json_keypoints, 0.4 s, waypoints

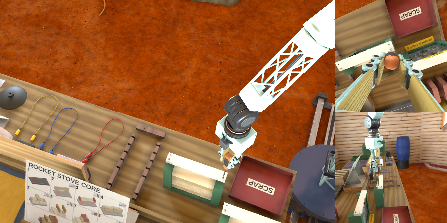R 583 554 384, 0 0 -100, -87 49 0, 29. Base. Camera 539 1312 1822, 20 -51 -84, -93 -36 0
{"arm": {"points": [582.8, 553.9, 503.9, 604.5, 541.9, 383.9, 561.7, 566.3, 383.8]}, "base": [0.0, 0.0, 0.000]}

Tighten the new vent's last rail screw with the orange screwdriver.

{"arm": {"points": [582.7, 554.7, 509.0, 604.2, 550.1, 389.1, 562.0, 559.7, 389.0]}, "base": [0.0, 0.1, 0.000]}
